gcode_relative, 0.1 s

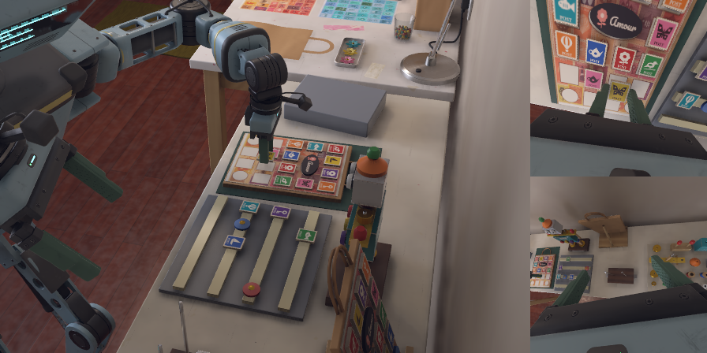R 610 -209 452, 54 36 -76, 50 -87 -5, 110. L 409 463 57, -1 1 -100, 32 -95 -1, 33. Base. Camera 1055 -569 951, -42 66 -62, 85 53 -1

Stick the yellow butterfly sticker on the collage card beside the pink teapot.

T2 G91 G1 X-0.1 Y0.2 Z-3.0 A0.0 B0.0 C0.0 S27.3
